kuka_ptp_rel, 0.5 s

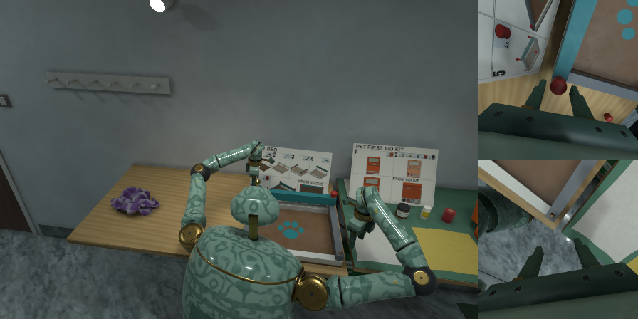R joints 158 66 -100 115 -116 143 -73, 454 -319 978, 0 -1 -100, 94 -35 0, 60. L joints 139 32 -97 74 -117 129 -70, 638 217 947, -1 0 -100, -91 -41 1, 46. Torso joints 94. Base. Camera -500 -329 1834, 75 42 -51, 49 -87 0

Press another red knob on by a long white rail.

L: PTP_REL {A1 7.32, A2 11.46, A3 -2.31, A4 12.13, A5 0.74, A6 4.50, A7 -4.07}
